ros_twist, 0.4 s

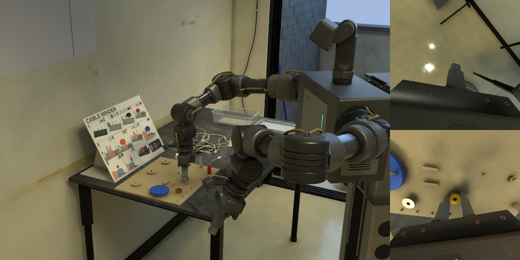R 516 -418 25, 0 0 -100, -21 -98 0, 25. L 507 291 202, 42 0 -91, 0 -100 0, 0. Base. Camera 699 1454 925, -11 -93 -34, -99 12 0

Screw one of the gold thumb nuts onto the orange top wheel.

right_twist: {linear: {x: -0.002, y: -0.002, z: 0.032}, angular: {x: 0.00, y: 0.00, z: 0.00}}
right_gripper: {position: 0.000}
left_twist: {linear: {x: 0.000, y: 0.000, z: 0.000}, angular: {x: 0.00, y: 0.00, z: 0.00}}
left_gripper: {position: 0.000}
cmd_vel: {linear: {x: 0.000, y: 0.000}, angular: {z: 0.000}}
